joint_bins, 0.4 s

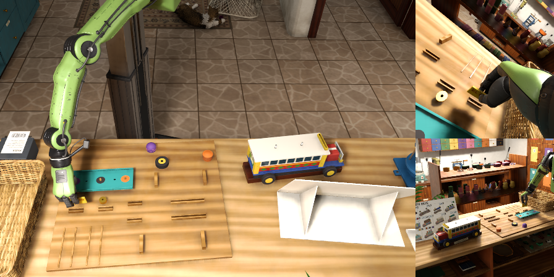R joints -60 63 38 18 125, -21 -763 89, -1 9 -100, 35 -93 -9, 1, tips 15 37 124, 24 53 125, 7 53 126, -10 43 55. Torso joints 886. Base. Camera 525 -1419 1172, -12 69 -72, 98 21 4

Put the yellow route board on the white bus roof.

134 145 150 123 101 0 128 128 128 128 128 128 128 128 128 128 128 128 127 128 128 128
